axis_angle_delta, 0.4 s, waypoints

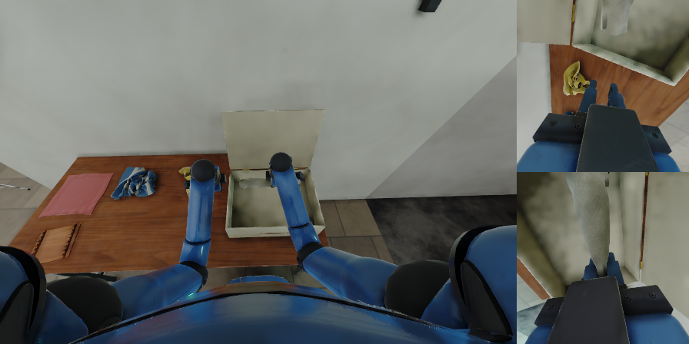R 542 -98 232, 27 0 -96, 96 -1 27, 19. L 517 151 270, 37 -1 -93, -93 -8 -37, 25. Base. Camera 104 -4 907, 60 -2 -80, -4 -100 0

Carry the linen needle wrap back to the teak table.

right position: 0.0 0.1 0.0; rotation: -0.76 -0.22 0.61 0.1; gripper: 1.0
left position: 0.0 0.1 0.0
base: 0.0 1.0 0.0
